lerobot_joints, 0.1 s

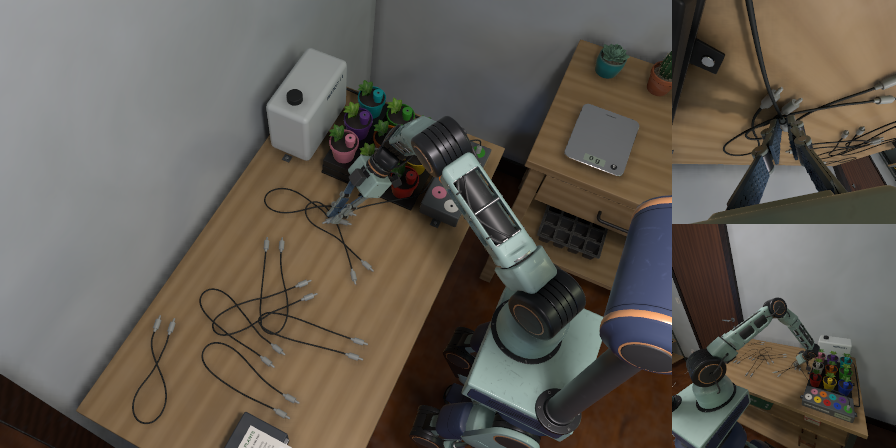R joints 23 60 -18 91 72 57 39, 569 -172 34, 37 49 -79, -80 60 0, 12. Torso joints 400. Base. Camera 179 608 1511, 22 -44 -87, -89 -46 0
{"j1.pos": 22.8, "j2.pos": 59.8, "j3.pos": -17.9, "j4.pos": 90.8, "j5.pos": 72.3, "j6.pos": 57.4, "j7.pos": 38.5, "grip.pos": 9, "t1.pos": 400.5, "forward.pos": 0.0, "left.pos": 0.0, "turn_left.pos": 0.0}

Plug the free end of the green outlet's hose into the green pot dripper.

{"j1.pos": 20.7, "j2.pos": 53.6, "j3.pos": -20.3, "j4.pos": 94.0, "j5.pos": 69.3, "j6.pos": 56.1, "j7.pos": 39.2, "grip.pos": 5, "t1.pos": 400.7, "forward.pos": -0.1, "left.pos": 0.0, "turn_left.pos": 0.0}
